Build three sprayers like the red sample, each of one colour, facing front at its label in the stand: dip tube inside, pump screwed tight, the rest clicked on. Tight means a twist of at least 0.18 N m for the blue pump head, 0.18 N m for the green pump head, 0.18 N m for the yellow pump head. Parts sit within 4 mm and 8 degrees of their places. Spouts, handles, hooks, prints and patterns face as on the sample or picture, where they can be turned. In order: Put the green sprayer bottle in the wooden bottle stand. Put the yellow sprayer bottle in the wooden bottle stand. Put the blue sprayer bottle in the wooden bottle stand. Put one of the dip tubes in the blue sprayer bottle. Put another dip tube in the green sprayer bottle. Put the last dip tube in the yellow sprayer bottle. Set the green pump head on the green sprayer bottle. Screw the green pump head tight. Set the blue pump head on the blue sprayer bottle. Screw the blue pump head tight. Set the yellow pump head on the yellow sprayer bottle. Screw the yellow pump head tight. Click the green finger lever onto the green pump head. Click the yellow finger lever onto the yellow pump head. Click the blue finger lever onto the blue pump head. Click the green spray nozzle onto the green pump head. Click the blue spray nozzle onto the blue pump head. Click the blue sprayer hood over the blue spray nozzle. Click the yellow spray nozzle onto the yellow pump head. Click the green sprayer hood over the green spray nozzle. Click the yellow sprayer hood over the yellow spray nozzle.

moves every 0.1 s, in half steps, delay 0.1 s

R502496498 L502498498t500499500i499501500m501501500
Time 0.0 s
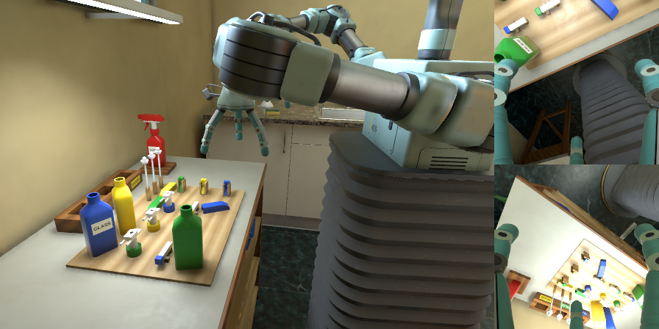C521 R523542509500600500494500400142t500418647i571541647m429541647e584472542 L500554418500600500505500600142t500582647i571459647m429459647e511503349

R506498500 L513504471500504500500t500491500i492505500m508505500
R514498501 L527512433500510500500t500488500i490506500m510506500
R524498503 L542522394500516500500t500489500i490505500m510505500
R532494505 L549526374500520500500t500492500i490505500m509505500
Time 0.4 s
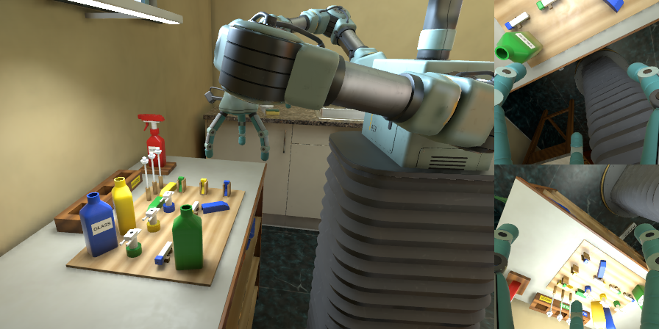C521 R524542510500600499494499400142t500418647i571541647m429541647e585472543 L502556411500600500509500600127t500572647i562464647m438464647e512504344

R538494508 L552528366500522500500t500494500i490505500m510505500
R543496512 L552530366500522500500t500495500i491506500m509506500
R545498514 L553530368500522500500t500494500i491506500m509506500
R545498516 L553530368500522500500t500493500i490506500m510506500
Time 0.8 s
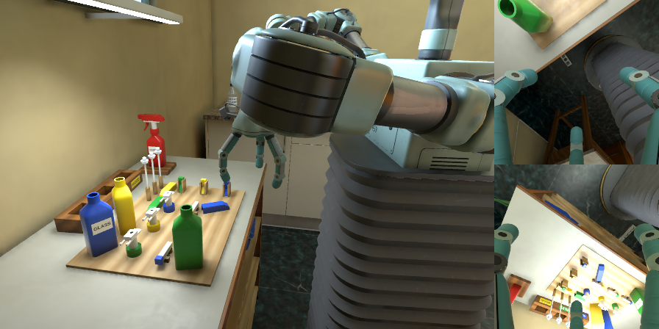C521 R531542511500600499494499400142t500418647i571541647m429541647e591475545 L512562386499600500523500597104t500563647i551471647m449471647e519507320

R543498514 L551528372500520498500t500492500i490506500m510505500
R541498512 L549526378500520498500t500492500i490506500m510505500
R534498509 L540522398498516500500t500492500i490506500m510506500
R528498507 L529514425498512500500t500492500i489506500m510506500
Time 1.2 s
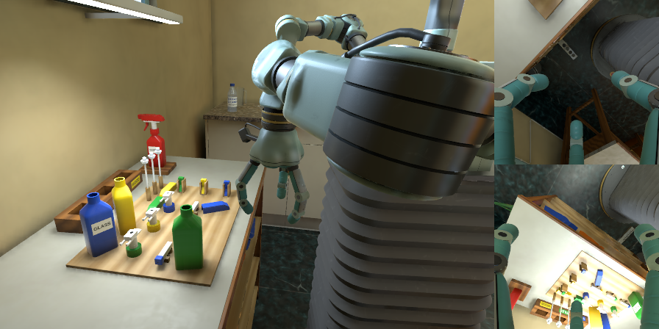C521 R538542514499600499494499400142t500418647i571541647m429541647e599479549 L521568362500600501536499593080t500553647i539478647m461477647e536511296

R518498505 L516508457t500491500i489506500m511506500
L507502482t500489500i495503500m509505500
L502500496500502500500t500488500i495503500m505503500
L502498500t500487500m503502500
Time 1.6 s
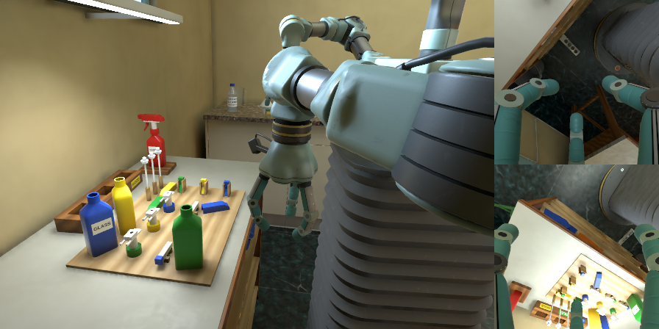C521 R541542515500600499494499400142t500418647i571541647m429541647e603481550 L524569355500600500540500592055t500541647i528484647m473484647e545513288

L502498500500500500500t500494498i491505497m508505497
Lt500481493i475515488m525515488
Lt500494499i494504498m506504498
R506496498 L504496498t500485496i487507494m513507494
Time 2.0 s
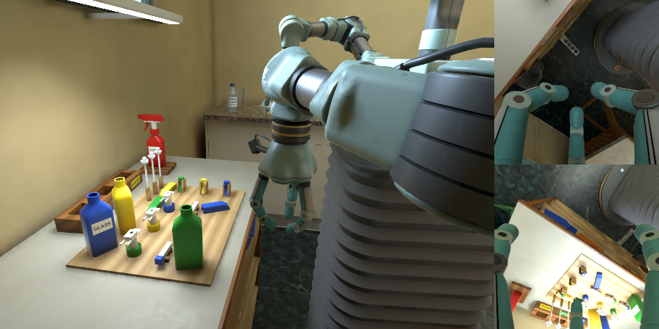C521 R541542515500600499494499400142t500418647i571541647m429541647e603480550 L524569355500600500540500592016t500523643i511494641m489494641e545513288

R506494498 Lt500507504i514492506m486491506
R506494500 Li513492505m487492505
Lt500509503
hold
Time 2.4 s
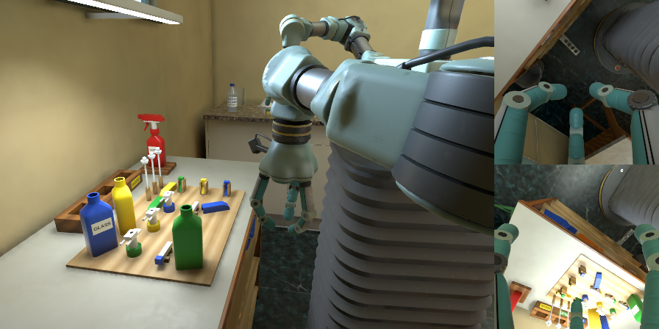C521 R541541515500600499494499400142t500418647i571541647m429541647e603480550 L524569355500600500540500592038t500528647i523487646m477487646e545513288

hold
hold
R502504498e494510502 L504504500e498512502
R502516498e494522502 L504516500e498524502
R504526498e496530500 L502526500e498534502
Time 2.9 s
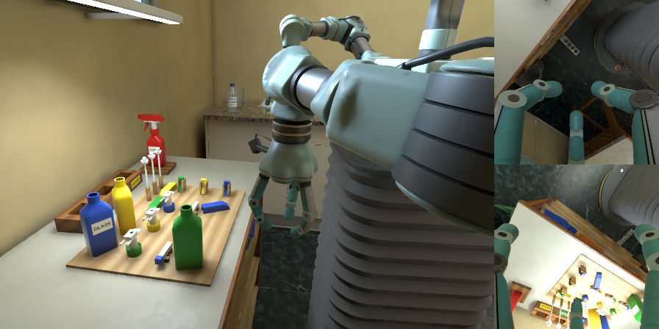C521 R541541515500600499494499400142t500418647i571541647m429541647e603481550 L524569355500600500540500592041t500529647i525486646m476486646e545513288

R504524500e498526498 L500524498e498530502
R502512500
hold
hold
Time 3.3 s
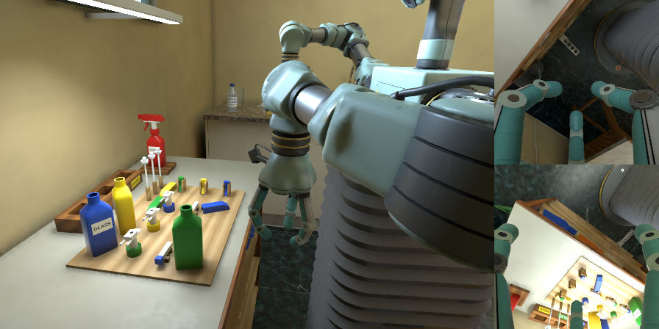C521 R541546515500600499494499400142t500418647i571541647m429541647e603486550 L524574354500600500540500592041t500529647i525486646m476486646e545519288

hold
L504500500
hold
B504500495
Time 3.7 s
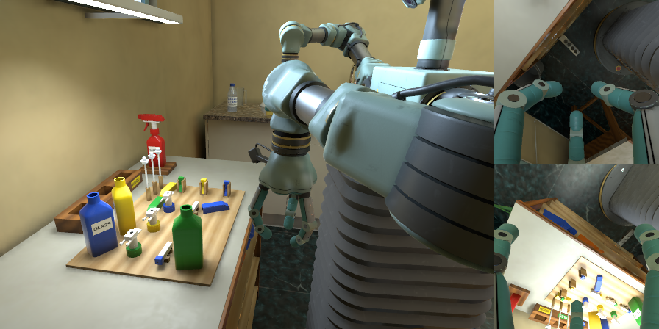C521 R541546515500600499494499400142t500418647i571541647m429541647e603486550 L524574354500600500540500592041t500529647i525486646m476486646e545518288

B513502484
R500498500 B525503468
B536504454
B544504444
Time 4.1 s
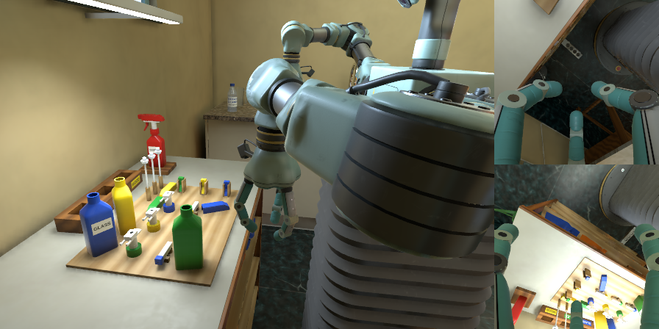C521 R542546520499600500486499401142t500418647i571541647m429541647e604485550 L511574362499600500548500588041t500529647i525486646m475486646e525518293

B548504440
B547504440
B542504445
B534503455
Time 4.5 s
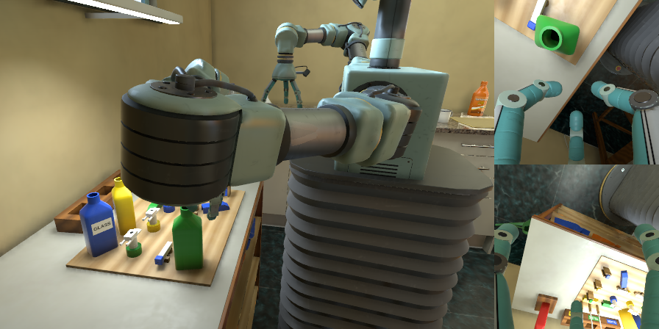C521 R539546531500600499469500405142t500418647i571541647m429541647e609486549 L481575381501600500562500578041t500529647i525486646m475486646e486518310

B524502469
B511501485
hold
hold
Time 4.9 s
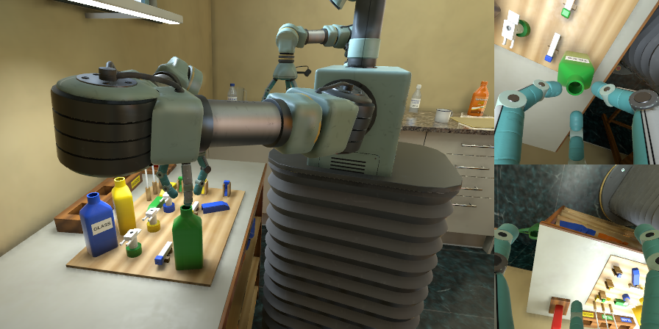C521 R541546535500600499463499407142t500418647i571541647m429541647e611486549 L474574388500600500567500574041t500529647i525486646m475486646e474518317

hold
hold
hold
hold
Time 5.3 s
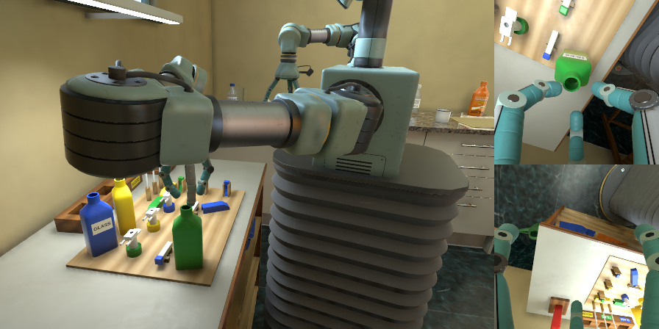C521 R542546534500600500463499407142t500418647i571541647m429541647e611486549 L475574387500600500567500575041t500529647i525486646m475486646e474518317

hold
hold
L501522497
L496546500
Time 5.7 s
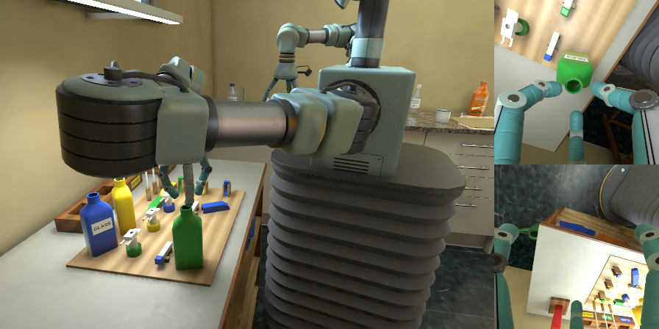C521 R541546535500600500463499407142t500418647i571541647m429541647e611486549 L474574388500600500567500575041t500529647i525486646m475486646e474518317

L495554498
L496540500
L499522498
hold
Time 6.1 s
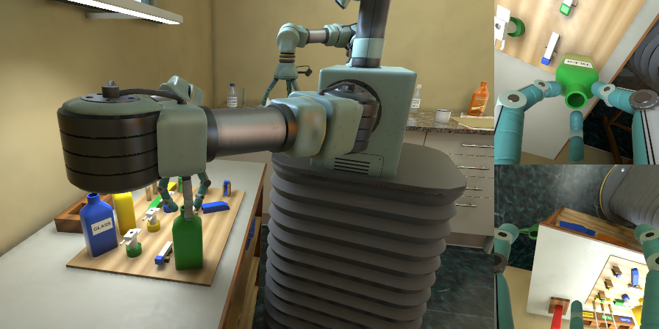C521 R541546535500600499463499407142t500418647i571541647m429541647e611486549 L473583388500600500567500575041t500529647i525486646m475486646e474523317

hold
L504498499
R502498499
Lt500495500i496502500m504503500
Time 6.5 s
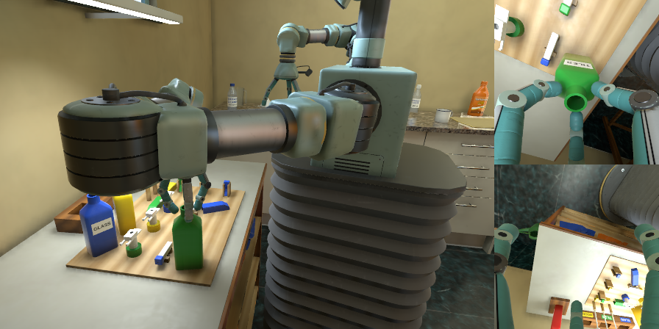C521 R541546535500600500463499407142t500418647i571541647m429541647e611486549 L474584388500600500567500575041t500529647i525486646m475486646e474524317

hold
Lt500495500i496502500m504503500
Lt500495500i496502500m504502500
Lt500495500i496502500m504502500
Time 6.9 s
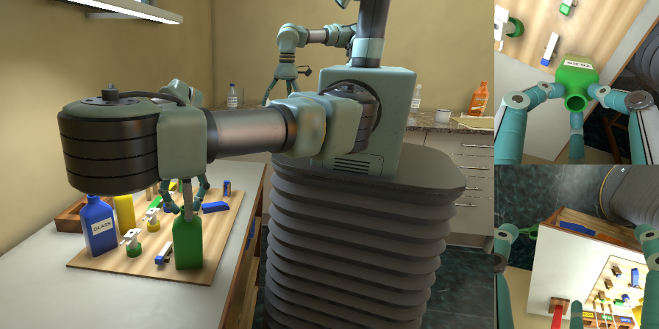C521 R541546535500600499463499407142t500418647i571541647m429541647e611486549 L473584388500600500567500575030t500523647i520488646m480489647e473524317

Lt500495500i496503500m504502500
Lt500495500i496503500m504502500
Lt500499500i500501500m504502500
Lt500499499i498501499m501501499
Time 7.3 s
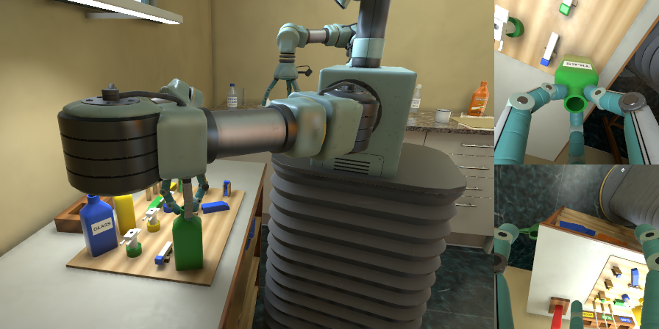C521 R541546535500600500463499407142t500418647i571541647m429541647e611486549 L474584388500600500567500575023t500518647i518489647m483490647e473524317

Lt500493497i491505496m508505496
Lt500487494i484509492m514508492
Lt500489495i486509493m513507493
L501478497
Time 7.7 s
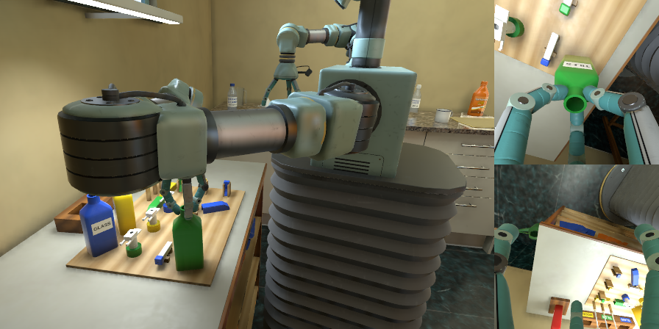C521 R541546535500600499463499407142t500418647i571541647m429541647e611486549 L473584388500600500567500575020t500517646i517490647m485492646e473524317

L501446497500498500500
L493422486500478500500
L482420468500446500500
L471432451500418500500
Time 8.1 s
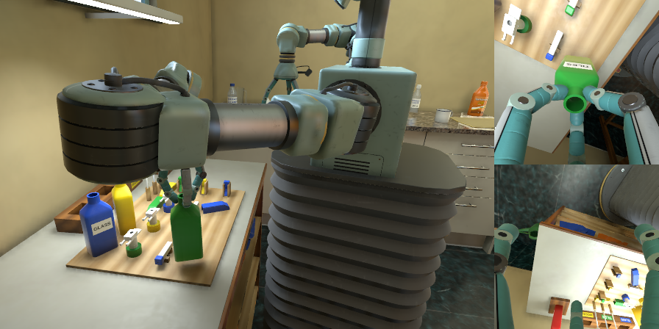C521 R541546535500600499463499407142t500418647i571541647m429541647e611486549 L472574386500600500560500580020t500517646i517490647m485492646e474520317

L466448442500404500500
L462458439500398500500
L462462439500398500500t500489495i484510492m514507493
L462462439500398500500t500487494i483511490m516508492
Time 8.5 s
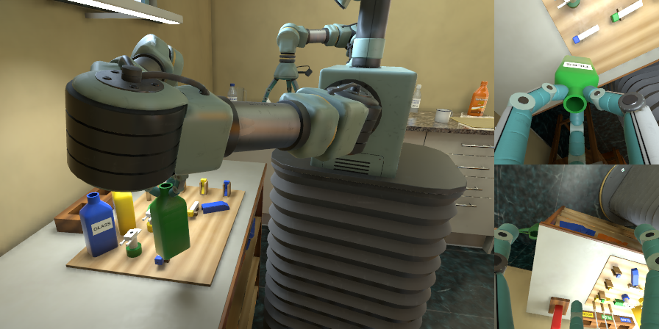C521 R541546535500600500463499407142t500418647i571541647m429541647e611486549 L465564374500600501493499600020t500517646i517490646m485492646e482517307

L462462439498398501500t500486493i481512489m518509490
L466464444498406501500
L472468453498420501500
L482478468500444500500
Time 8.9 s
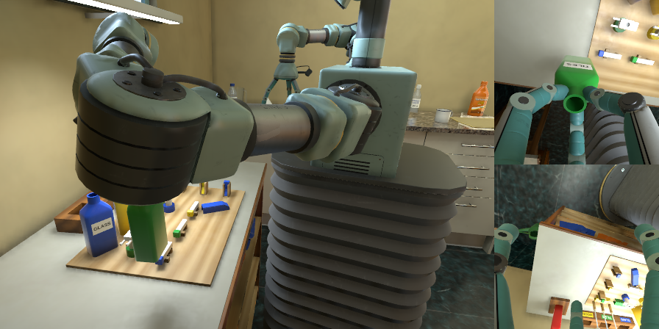C521 R541546535500600500463499407142t500418647i571541647m429541647e611486549 L459558365500600500442500581020t500517646i517490646m485492646e486517303

L492486484500472500500
hold
L502498499
L502498499498500501500
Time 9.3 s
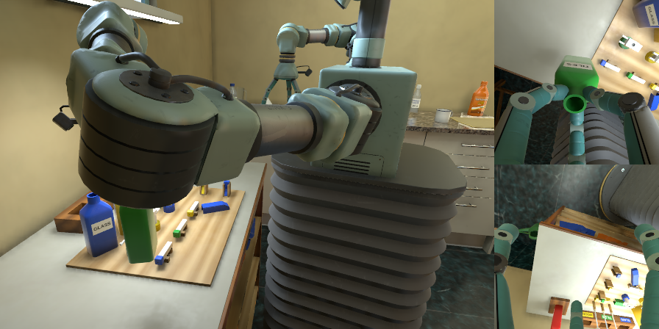C521 R541546535500600500463499407142t500418647i571541647m429541647e610486549 L456556362500600500427500569019t500517646i517490646m485492646e488517302

hold
L502498499
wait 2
L503498501
hold
